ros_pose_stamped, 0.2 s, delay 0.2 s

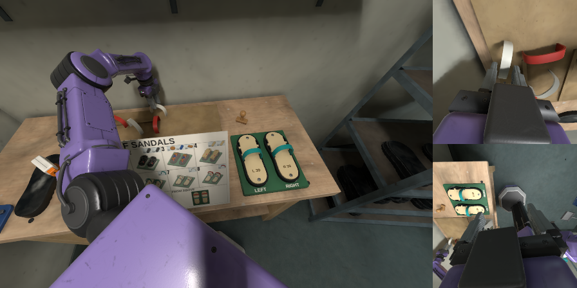R 420 -259 449, 0 0 -100, -62 -78 0, 94. L 469 665 83, 0 0 -100, -95 -31 0, 34. Base. Head 34 55. Camera 110 41 649, 47 32 -82, 56 -83 0
right_pose: {position: {x: 0.4201, y: -0.2594, z: 0.4493}, orientation: {x: -0.944, y: 0.329, z: 0.001, w: 0.002}}
right_gripper: {position: 0.0940}
left_pose: {position: {x: 0.4689, y: 0.6649, z: 0.0834}, orientation: {x: 0.810, y: -0.587, z: 0.000, w: 0.002}}
left_gripper: {position: 0.0342}
base: {forward: 0.0000, left: 0.0000, turn_left: 0.000}
head: {pan: 0.594, tilt: 0.965}

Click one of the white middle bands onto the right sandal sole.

right_pose: {position: {x: 0.4199, y: -0.2597, z: 0.4493}, orientation: {x: -0.944, y: 0.329, z: 0.001, w: 0.002}}
left_pose: {position: {x: 0.4696, y: 0.6647, z: 0.0737}, orientation: {x: 0.810, y: -0.587, z: -0.003, w: 0.000}}
head: {pan: 0.593, tilt: 0.963}
